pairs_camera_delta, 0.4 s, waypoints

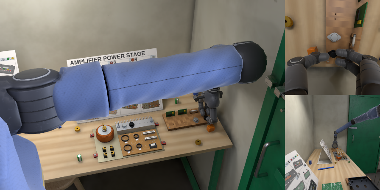R 302 104 1648, -1 73 69, -22 -67 71, 16, tips 0 -20 159, 15 18 160, -15 19 160. Base. Camera 1180, -1 -76 -65

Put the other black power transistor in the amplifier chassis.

position x=-2 y=-10 z=-9 rotation rx=+0.4 ry=+25.4 rz=+21.3 grip=-1 thumb thumb_x=+0 thumb_y=+1 thumb_z=-1 index index_x=+0 index_y=+0 index_z=+0 middle middle_x=+0 middle_y=+0 middle_z=+0 | base forward=+0 left=+0 turn_left=+0.0
